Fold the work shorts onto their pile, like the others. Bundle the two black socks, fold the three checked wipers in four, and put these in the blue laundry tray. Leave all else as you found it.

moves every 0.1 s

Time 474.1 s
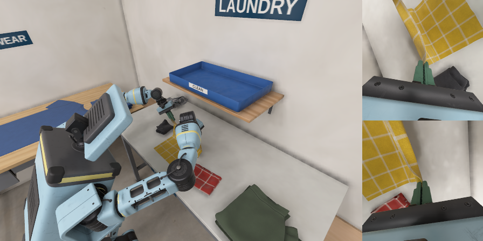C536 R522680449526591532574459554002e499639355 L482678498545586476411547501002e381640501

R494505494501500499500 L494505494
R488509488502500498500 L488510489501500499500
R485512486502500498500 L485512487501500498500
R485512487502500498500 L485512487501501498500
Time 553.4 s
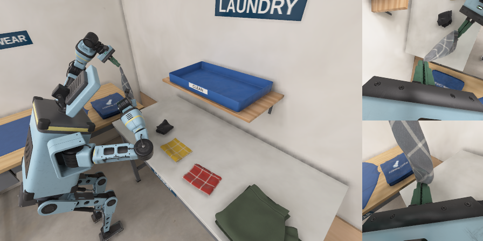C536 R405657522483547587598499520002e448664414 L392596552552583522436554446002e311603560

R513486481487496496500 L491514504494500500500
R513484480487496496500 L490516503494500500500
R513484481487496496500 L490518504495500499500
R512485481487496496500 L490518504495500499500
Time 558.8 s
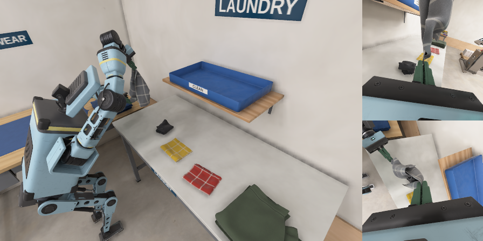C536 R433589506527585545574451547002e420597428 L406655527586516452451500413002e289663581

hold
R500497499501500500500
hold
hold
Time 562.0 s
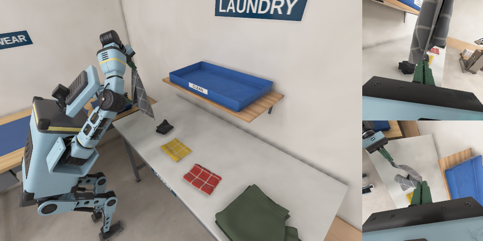C536 R433589506528585545573451547002e420597428 L406655527586516452451500413002e289663581

hold
hold
hold
hold
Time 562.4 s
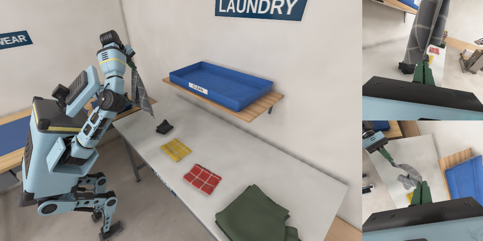C536 R433589506528585545573451547002e420597428 L406655527586516452451500413002e289663581

hold
L500504502
L503501500
L505498498501499502510
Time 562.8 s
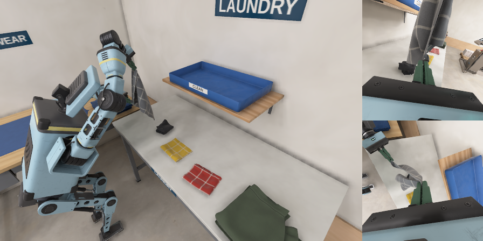C536 R433588506528585545573451547002e420597428 L407655526586516452451500413002e290663581

L505498498501499503504
L503498499501499503525
L502499499
L501501500500500500500
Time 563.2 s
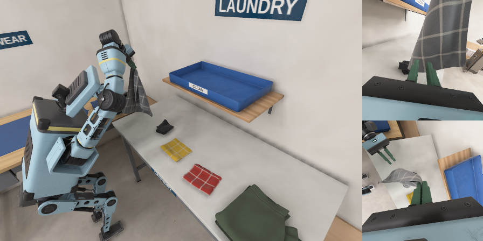C536 R433588506527585546574451547002e420596428 L409654526586519453452500412026e292661581

hold
hold
hold
hold
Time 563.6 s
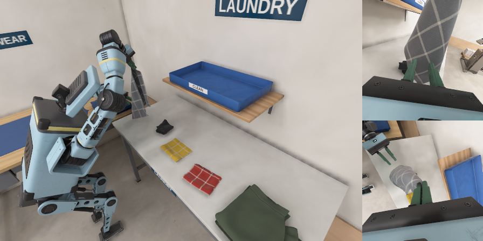C536 R433588506527585545574451547002e420596428 L409654526586519453452500412030e292661581

hold
L490503503499499499503
L480506507499497497507
L475507508499497496500
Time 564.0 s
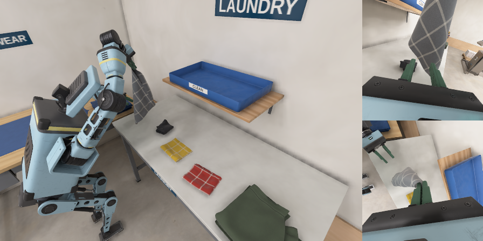C536 R433588506527585545574451547002e420597428 L403656528588516455455500411037e286662581

L476506508498497496504
L477507508498497497500
L478507508498497497504e470499495
L477506508498497496500e468496494
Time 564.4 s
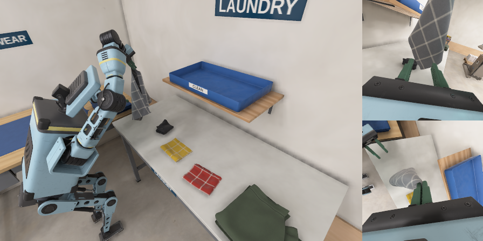C536 R433588506527585545574451547002e420596428 L393659532591510459459500409045e272663579

L478506507499497496500
L487504504
hold
L501500500
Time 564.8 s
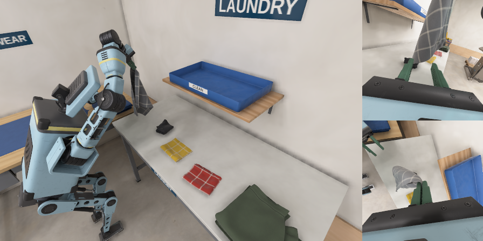C536 R433588506527585545574451547002e420596428 L388660533592507461461500408045e264663578

hold
hold
hold
hold
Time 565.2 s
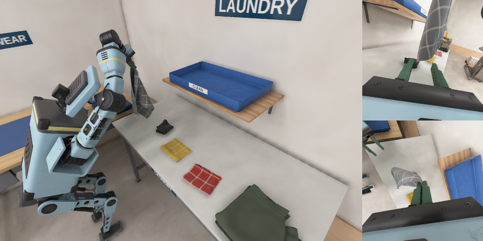C536 R433588506527585545574451547002e420596428 L388660534592507461461500408045e264663578

hold
hold
hold
hold
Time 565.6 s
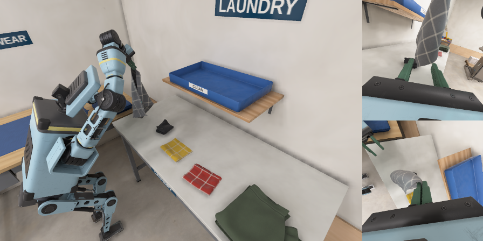C536 R433588506527585545574451547002e420596428 L388660534592507461461500408045e264663578

hold
hold
hold
hold
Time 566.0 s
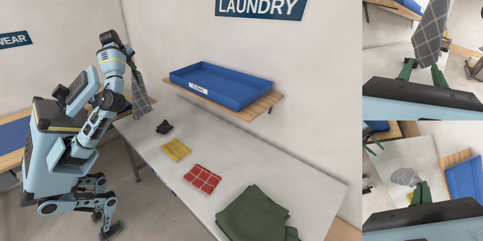C536 R433588506527585545574451547002e420596428 L388660534592507461461500408045e264663578

hold
hold
hold
hold
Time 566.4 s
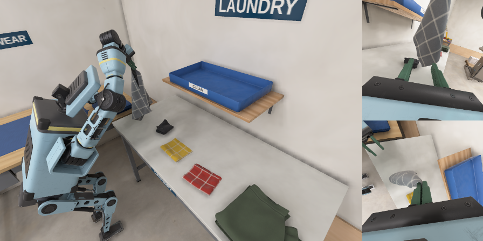C536 R433588506527585545574451547002e420596428 L388660533592507461461500408045e264663578

hold
hold
hold
hold
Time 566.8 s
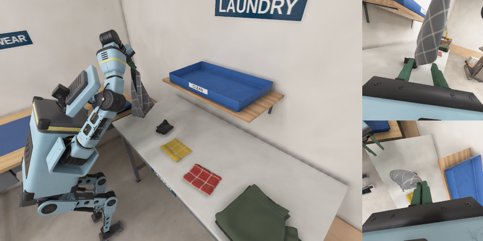C536 R433588506527585545574451547002e420596428 L388660533592507461461500408045e264663578

hold
hold
hold
hold
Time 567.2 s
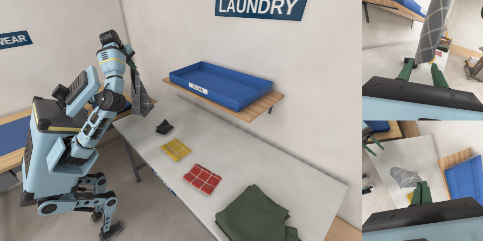C536 R433588506527585545574451547002e420596428 L388660534592507461461500408045e264663578

hold
hold
hold
hold
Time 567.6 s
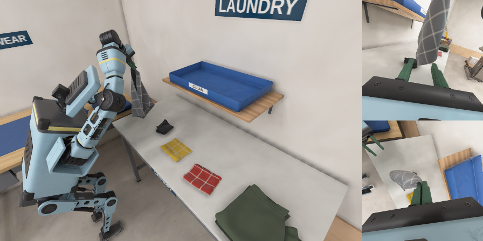C536 R433588506527585545574451547002e420596428 L388660534592507461461500408045e264663578

hold
hold
hold
hold
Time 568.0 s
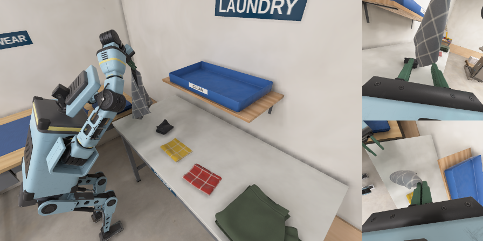C536 R433588506527585545574451547002e420596428 L388660534592507461461500408045e264663578

hold
hold
hold
hold
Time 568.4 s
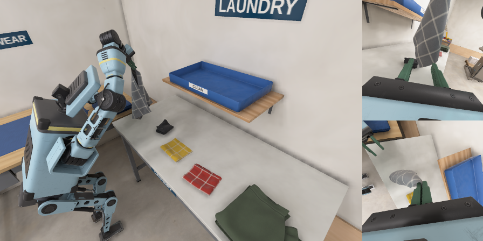C536 R433588506527585545574451547002e420596428 L388660534592507461461500408045e264663578

hold
hold
hold
hold
